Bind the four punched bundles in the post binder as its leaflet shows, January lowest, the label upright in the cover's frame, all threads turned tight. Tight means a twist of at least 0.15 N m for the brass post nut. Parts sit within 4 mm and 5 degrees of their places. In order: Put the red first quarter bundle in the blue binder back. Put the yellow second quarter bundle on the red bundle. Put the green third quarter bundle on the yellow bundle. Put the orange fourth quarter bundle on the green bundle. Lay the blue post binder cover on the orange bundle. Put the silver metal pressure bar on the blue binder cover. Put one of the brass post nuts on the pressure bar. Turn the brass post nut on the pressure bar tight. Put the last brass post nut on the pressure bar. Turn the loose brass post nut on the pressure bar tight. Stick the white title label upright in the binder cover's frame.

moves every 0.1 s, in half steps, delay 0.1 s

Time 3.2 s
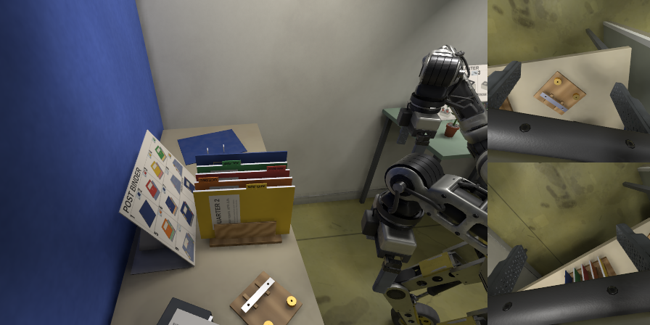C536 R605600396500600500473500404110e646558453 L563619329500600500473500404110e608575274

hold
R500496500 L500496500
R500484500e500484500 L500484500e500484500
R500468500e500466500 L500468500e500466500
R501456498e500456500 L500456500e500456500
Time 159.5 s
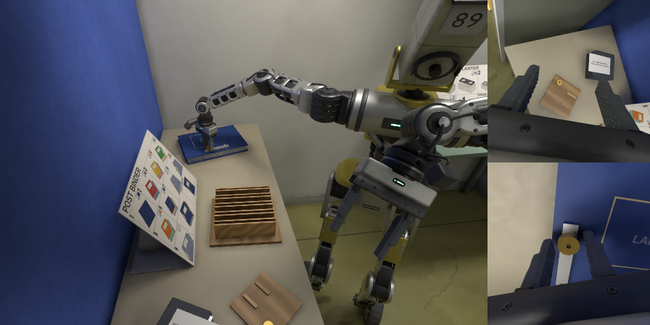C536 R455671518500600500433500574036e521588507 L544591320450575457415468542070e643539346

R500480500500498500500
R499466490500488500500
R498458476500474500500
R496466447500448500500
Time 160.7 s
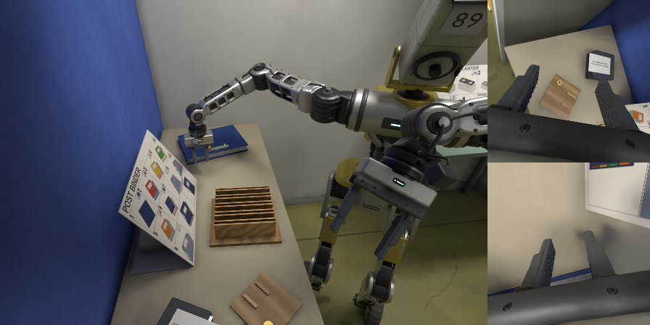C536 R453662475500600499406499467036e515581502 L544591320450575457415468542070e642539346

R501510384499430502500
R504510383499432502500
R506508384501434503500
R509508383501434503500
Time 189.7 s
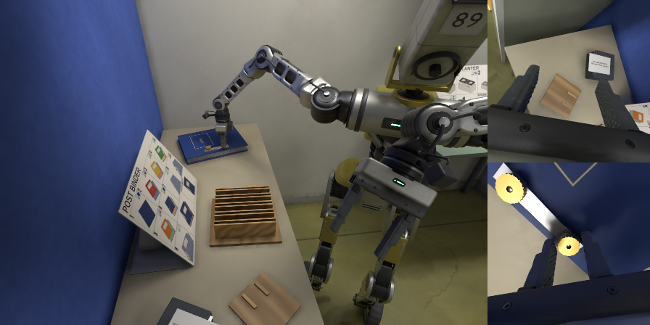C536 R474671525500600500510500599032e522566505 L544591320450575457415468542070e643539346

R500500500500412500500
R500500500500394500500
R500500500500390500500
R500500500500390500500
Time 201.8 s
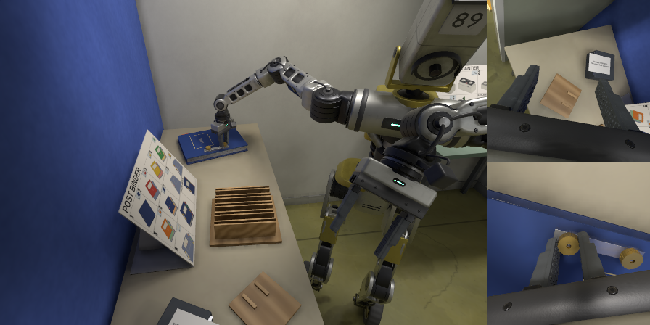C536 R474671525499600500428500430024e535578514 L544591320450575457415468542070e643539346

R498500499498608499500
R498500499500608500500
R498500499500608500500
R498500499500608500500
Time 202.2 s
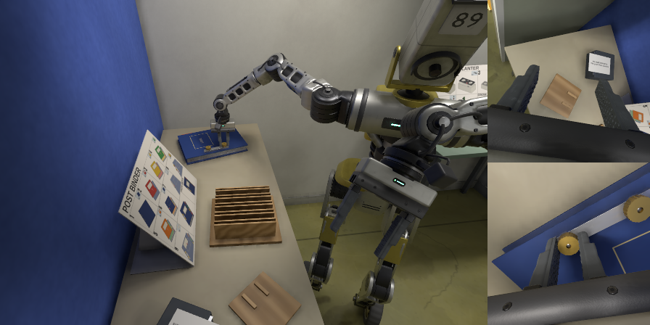C536 R474671525500600500400500503023e532575512 L544591320450575457415468542070e643539346

R498500499500608500500
R498500499500610500500
R498500499500586500500
R497500501500544500500
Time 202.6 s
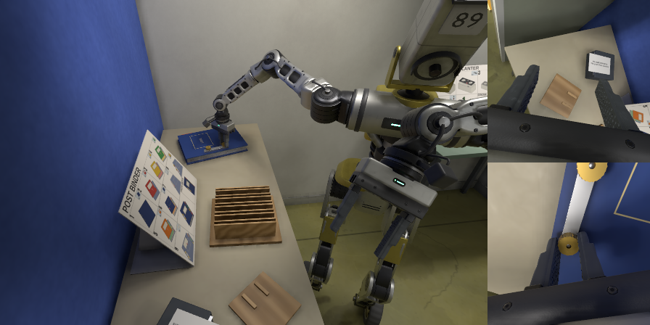C536 R474671525500600500438500579022e528571510 L544591320450575457415468542070e643539346

R499500502
hold
hold
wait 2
R501500503
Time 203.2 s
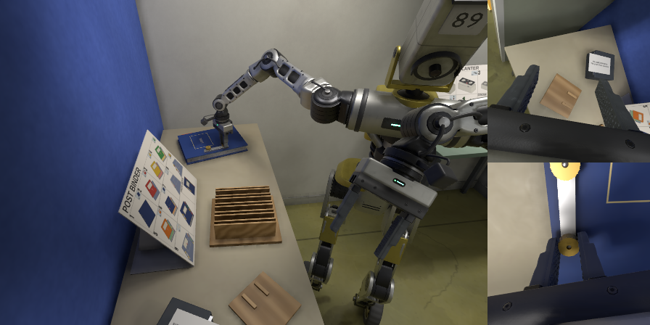C536 R473671525500600500447500585023e528571509 L544591320450575457415468542070e643539346

hold
hold
R501500503500502500511
hold
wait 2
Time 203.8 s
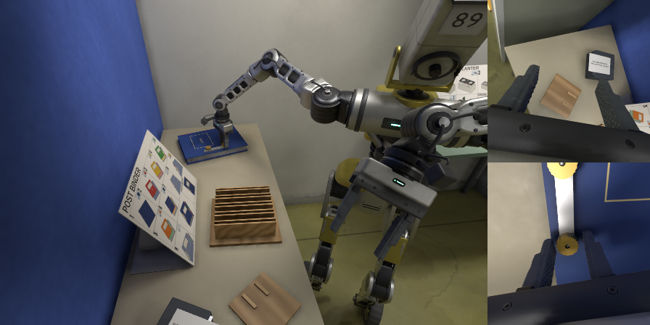C536 R474671525500600500448500585034e528571509 L544591320450575457415468542070e642539346

R500496500
R500486500
R498470492502492501500
R496458479502478501500
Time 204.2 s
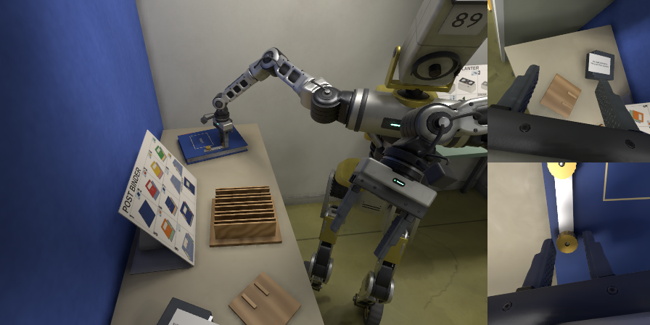C536 R473668525500600500446499584034e529568509 L544591320450575457415468542070e643539346

R490456457504456500503
R482462430509432500500
R476472408511418501500
R472482395511414501500
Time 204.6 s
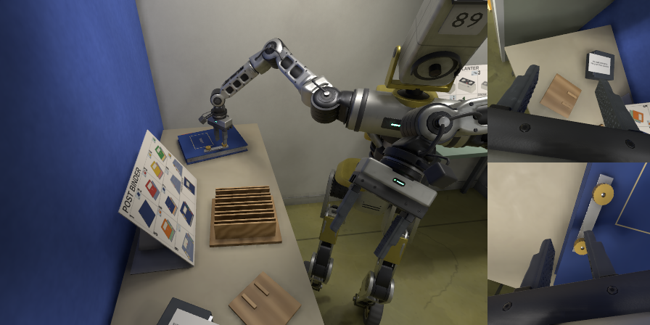C536 R470659510498600506414495551037e528560506 L544591320450575457415468542070e642539346

R472490388511418501500
R474496387511422501500
R478498384511424504500
R478500384511428504500
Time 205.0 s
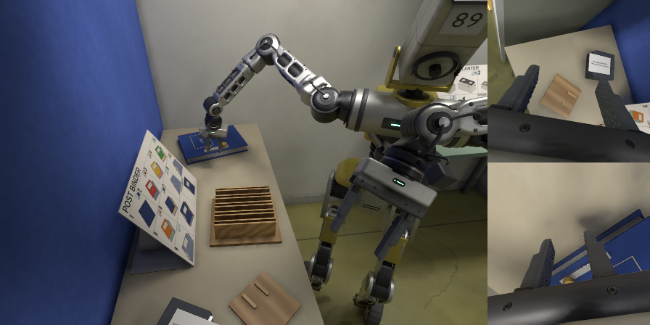C536 R464658485490599511401491491037e521556500 L544591320450575456415468542070e642539346

R481500383511432504500
R481502383513434505500
R484504383514438508500
R488504383514440508500e455536470
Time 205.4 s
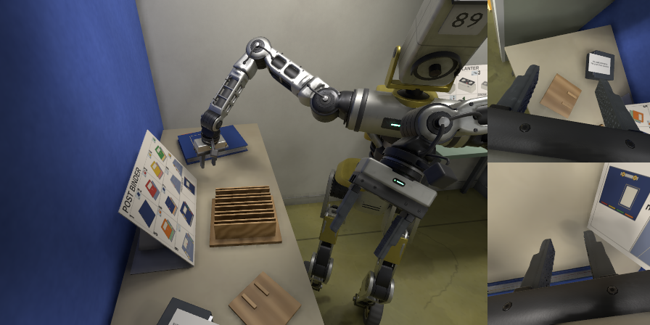C536 R460658459480597514419491443037e511559492 L544591320450575456415468542070e642539346

R490504384516440509500
R491504382516442512500
R495506382515446513500
R498506382517446514500
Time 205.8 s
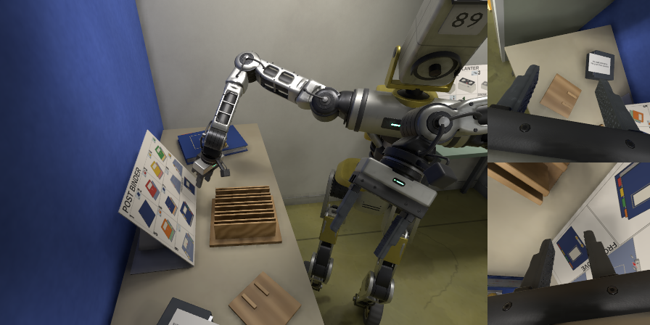C536 R459659433466593514452495413037e500570483 L544591320450575457415468542070e643539346

R500506383519446515500
R502504382521448516500
R508504380521450519500
R511504380520452521500
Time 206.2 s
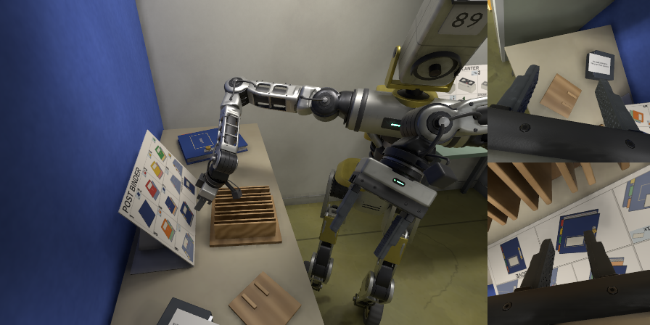C536 R460660407449586511490507401037e492590469 L544591320450575457415468542070e643539346

R515502380522452522500
R517502381527452522500e496576401
R521502381527454525500e503562396
R526500381529454526500
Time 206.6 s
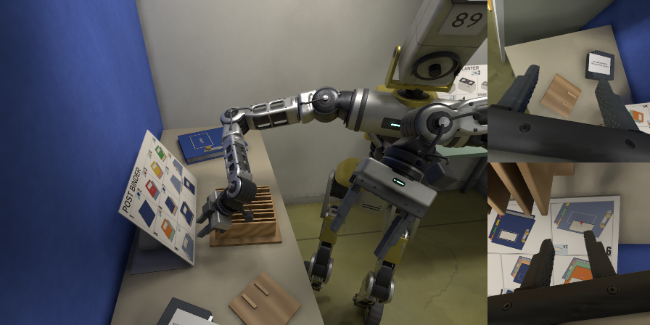C536 R464661381433574505522527406037e491607448 L544591320450575456415468542070e642539346

R529500383533454528500
R532498383534456529500
R536496383536456530500
R540494385537456532500
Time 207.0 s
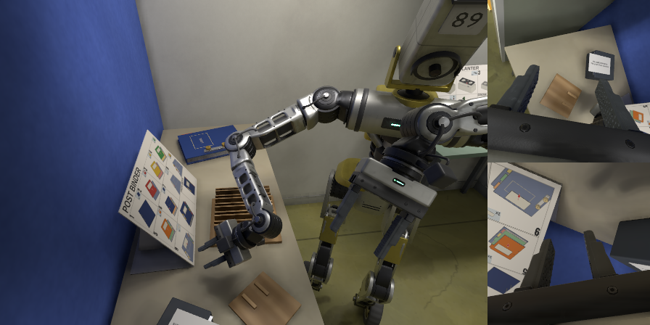C536 R471660355418557497542556429037e497615425 L544591320450575457415468542070e642539346

R543494387539456533500e543504400
R548492387542458535500
R550490391542460535500
R552490396542462535500
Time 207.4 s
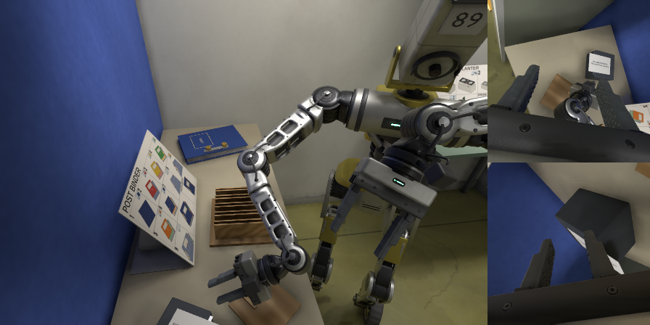C536 R480658333409539486541582460037e505616409 L544591320450575457415468542070e642539346

R545490413537468532500
R532494440527478522500
R518498469515488511500
R507502488
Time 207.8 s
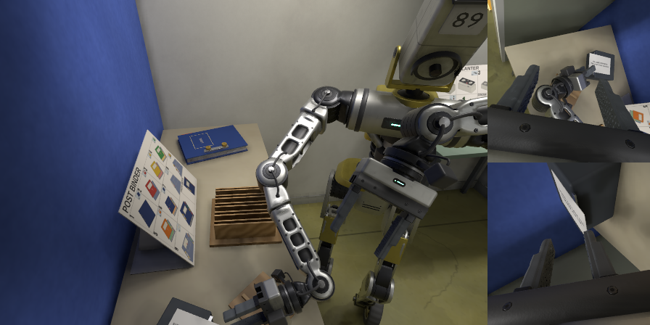C536 R489656316406524474527596490037e518616394 L544591320450575457415468542070e642539346

R501502498500498500500
hold
R499502502500500500500
R496504500
